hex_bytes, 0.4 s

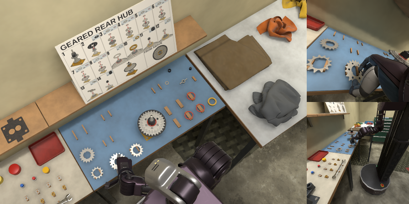R -159 1432 313, -21 98 6, -8 -8 99, 15, tips 14 20 90, 14 59 91, 5 36 63, -8 34 55, -18 33 50. Base. Camera 2256, -1 92 40, 100 1 0

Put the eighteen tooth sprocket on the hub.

7FF801920800800800CEB800800800800800800800800800800800800800800800800800800
